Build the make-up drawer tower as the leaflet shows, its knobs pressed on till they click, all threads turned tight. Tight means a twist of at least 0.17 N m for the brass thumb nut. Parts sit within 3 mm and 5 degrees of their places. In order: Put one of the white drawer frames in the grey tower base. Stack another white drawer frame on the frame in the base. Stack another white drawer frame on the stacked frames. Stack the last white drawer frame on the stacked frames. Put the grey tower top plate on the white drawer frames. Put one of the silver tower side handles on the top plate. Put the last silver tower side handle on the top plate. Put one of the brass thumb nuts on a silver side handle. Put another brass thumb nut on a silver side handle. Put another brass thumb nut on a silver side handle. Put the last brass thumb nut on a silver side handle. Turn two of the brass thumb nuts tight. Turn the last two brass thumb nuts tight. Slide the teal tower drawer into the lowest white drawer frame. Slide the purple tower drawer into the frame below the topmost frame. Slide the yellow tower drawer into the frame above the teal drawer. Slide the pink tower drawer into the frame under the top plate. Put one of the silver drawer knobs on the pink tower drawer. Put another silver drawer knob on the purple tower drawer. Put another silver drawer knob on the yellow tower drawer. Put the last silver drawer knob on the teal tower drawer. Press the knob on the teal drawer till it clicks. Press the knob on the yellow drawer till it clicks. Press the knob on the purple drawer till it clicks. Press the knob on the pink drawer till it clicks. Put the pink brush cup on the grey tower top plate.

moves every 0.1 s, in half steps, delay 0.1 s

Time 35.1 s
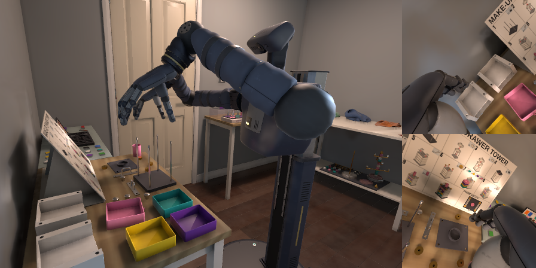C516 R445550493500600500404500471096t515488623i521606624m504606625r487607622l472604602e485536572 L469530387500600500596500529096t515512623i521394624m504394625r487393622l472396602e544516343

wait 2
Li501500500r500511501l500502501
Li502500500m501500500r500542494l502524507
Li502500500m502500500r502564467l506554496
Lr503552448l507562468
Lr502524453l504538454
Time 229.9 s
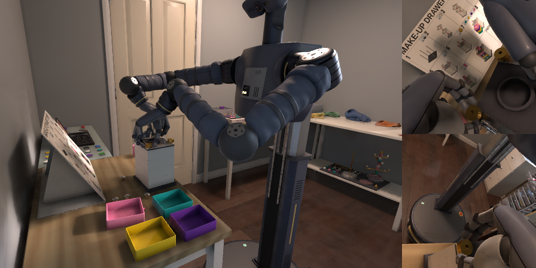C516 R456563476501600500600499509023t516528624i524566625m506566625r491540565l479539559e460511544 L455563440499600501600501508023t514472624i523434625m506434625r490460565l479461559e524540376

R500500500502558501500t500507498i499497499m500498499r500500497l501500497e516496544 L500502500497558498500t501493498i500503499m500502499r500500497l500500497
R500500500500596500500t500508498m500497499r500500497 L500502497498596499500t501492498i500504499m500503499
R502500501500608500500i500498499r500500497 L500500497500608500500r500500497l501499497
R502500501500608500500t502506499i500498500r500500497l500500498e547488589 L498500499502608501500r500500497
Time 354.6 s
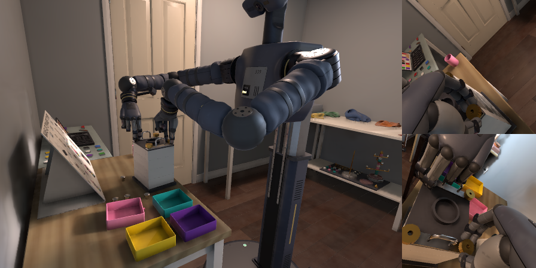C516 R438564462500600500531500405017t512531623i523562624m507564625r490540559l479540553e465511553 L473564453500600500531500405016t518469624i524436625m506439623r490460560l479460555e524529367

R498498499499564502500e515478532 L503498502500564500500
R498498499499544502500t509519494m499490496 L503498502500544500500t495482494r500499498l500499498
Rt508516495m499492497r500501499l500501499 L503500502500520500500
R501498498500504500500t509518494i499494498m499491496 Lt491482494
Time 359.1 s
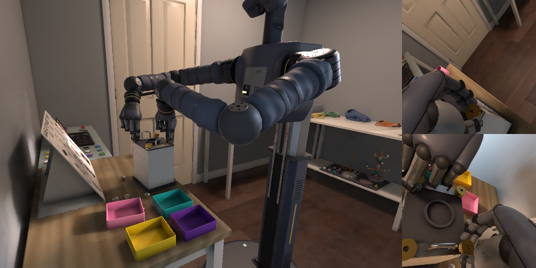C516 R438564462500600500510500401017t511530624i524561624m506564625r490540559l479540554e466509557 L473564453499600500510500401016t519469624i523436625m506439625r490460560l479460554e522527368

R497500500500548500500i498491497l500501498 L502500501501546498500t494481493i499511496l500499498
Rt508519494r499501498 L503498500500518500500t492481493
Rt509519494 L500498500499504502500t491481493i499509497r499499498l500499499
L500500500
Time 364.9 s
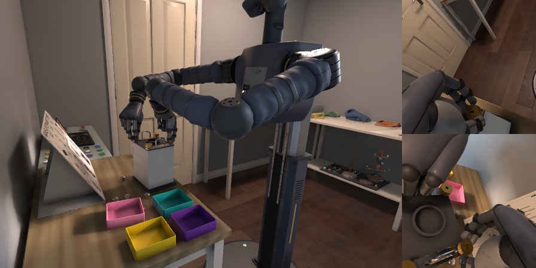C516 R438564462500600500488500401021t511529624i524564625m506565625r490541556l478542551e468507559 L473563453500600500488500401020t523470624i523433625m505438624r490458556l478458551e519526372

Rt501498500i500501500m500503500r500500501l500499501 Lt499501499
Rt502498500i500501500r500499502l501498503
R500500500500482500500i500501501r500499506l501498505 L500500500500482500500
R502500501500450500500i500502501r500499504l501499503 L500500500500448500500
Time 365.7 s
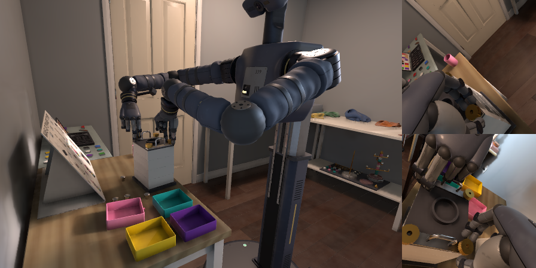C516 R438564462500600500543500410029t514525624i523569626m506569625r490540563l478540556e464510552 L473564453500600499543499410023t522472623i523432625m505435624r490459556l478458551e524526365

R500500500500482500500l500500502 Lt496503501i500499500m501497501r500501506l500501503
Lt495503501m501497501l501503504
L502500501500500500500t496502501m501497501l501501505
Rl501500501 Lr500500502
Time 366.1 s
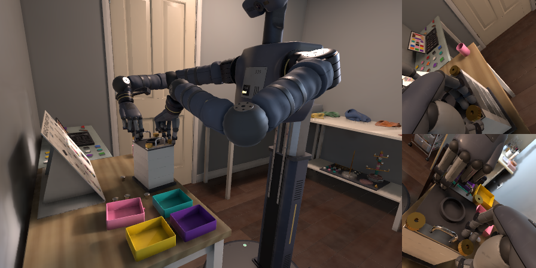C516 R438564462500600500556500417030t515524625i523569626m506569625r490540566l478540558e462511547 L473563453500600500556500417028t518475624i523431625m506432625r490460561l478461554e525527364

Lt498501500r500500502l500500503
Lr500500502
Rt500502500i500498500m500498500 L500500500t499498500m500501500r500500503l500500502
Lt500496499
Rm500499500 Lt500499500i501499500m500500501l501500501
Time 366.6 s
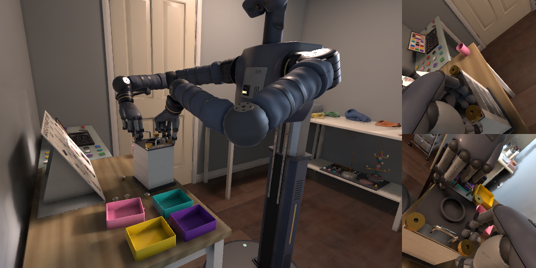C516 R438564462500600500556500417029t515525625i523569626m506569625r490540566l479539559e462511547 L473563453500600500556500417029t515475624i523431625m507431625r490460564l478461558e525527364

L500500497t500497499i500501500m500501500
Rt500503500i500498500m500498500 Lt500490498i500504499m500505498r500500498l501500498
Rt500506500i500494500m500495500 L500500500t501482495i499509498m499509497r500500497
Lt500504501i500503501m500504501r500500501l500500501
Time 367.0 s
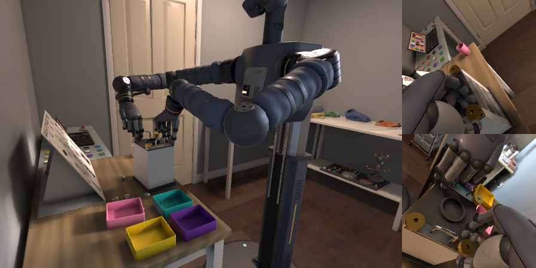C516 R438564462500600500556500417025t515527625i523567626m506567625r490540566l479539559e462511547 L473564453500600500556500417023t515471623i523432625m507433625r490460565l479461559e525527364

Rt500501500i500495500m500495500 Li500496501m500499502
R500500500t501509497i500497498m500497498 Lt501493499i500502500m500501500r500500501l500500501
Rt502519494i499492497m500492497r500500497l500500498 Lt502478493i499509497m499508496r500500497l500500497
Rt502525491i498489496m499490495 Lt503470489i498514496m499512494l501500497
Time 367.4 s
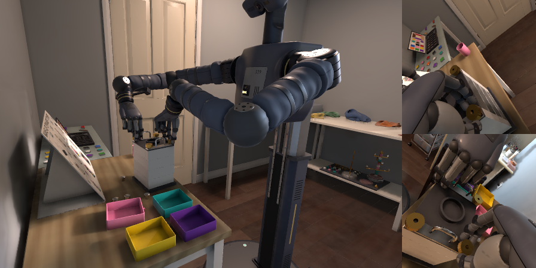C516 R438564462500600500556500417019t515529625i524562626m506563626r490540566l479539559e462511547 L473564453500600500556500417023t515472624i523433625m506436625r490460566l479461560e525527364

Rt502526490i498488496m499489495r500500497l501500497 Lr500500497
Rt502527490m499489495r500500497 Li498513496m500510496r500500497l501499498
Rr500500497l501501498 Ll501500498
R501498498t502525490r500500497l500500498 Lr500500497l500500498
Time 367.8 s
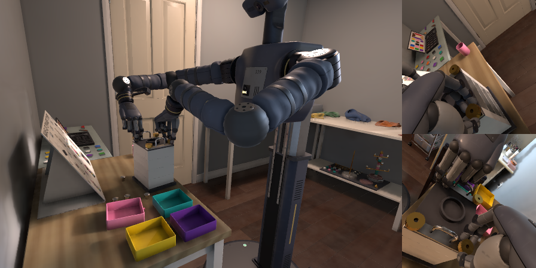C516 R438564462500600500556500417016t515531624i524562625m506563625r490540563l479540556e462511547 L473564453500600500556500417016t514468623i523436625m505439623r490460562l479461556e525527364

Rt502524491r500500497l500500498 Lt504473489r500499497l500500498
hold
Rt502522492i498490496m500491496r500501497l500501498 Lr500499497l500499498
R501498498500514500500l500501498 L500498503500514500500
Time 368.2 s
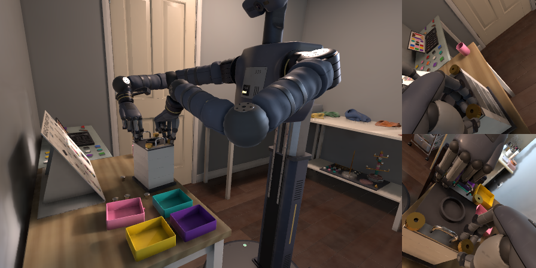C516 R438564462500600500556500417016t515531624i524562625m506563625r490540559l479540554e462511547 L473564453500600500556500417016t514468624i523436625m506439624r490459559l479460554e525527364

R501498498500534500500 L500498503500534500500
R501498498499532502500r500501499l500501499 L500498503500532500500r500499499l500499499
R501498498499516502500t504524491l500501499
Lt501473489m500507497l500499499
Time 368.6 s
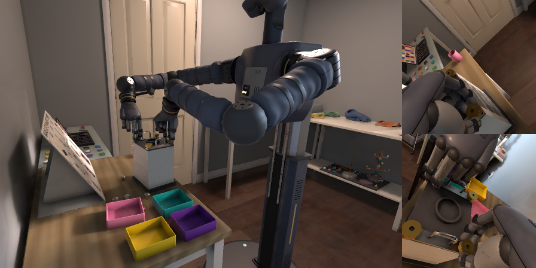C516 R438564462500600500542500409016t513531624i524561625m506563625r490541557l478541552e463510551 L473564453500600499542500409015t517468624i523435625m506440623r490459557l478459552e524526364

Rt506524491m500489495r499501499 L503498502503502500500r499499499
hold
hold
R498498499498522499500e506490515 L502498504500522500500
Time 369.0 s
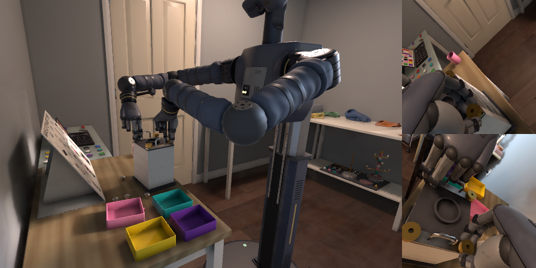C516 R438564462500600500540500409016t513531624i524561624m507563625r490542556l478542551e464510551 L473564453500600500540500409015t517468624i523435625m505440624r490458556l478458551e524526364

R500498497498538499500 L502498504500538500500
R501498498500530500500t507525491i498490497r500501500 L502498504500530500500t499474489i499515495r500499500
L505498504500514500500
Rt511525491m499488495 Lt496474489
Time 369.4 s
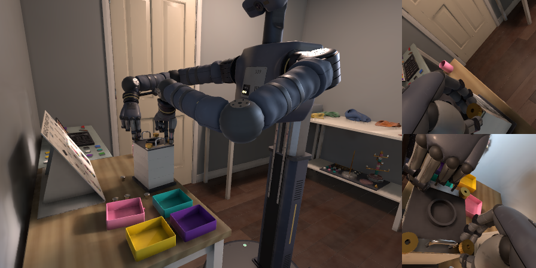C516 R438564462500600500524500403016t510531624i524560624m507564625r490542556l478542551e465509554 L473564453500600500524500403015t519468624i523435625m505441623r490457556l478458551e523526366

R498498499499502502500
hold
Rt511524491i498492497m499489495
R498498499500504500500t512523492m499489496 L503498502500504500500t495474489
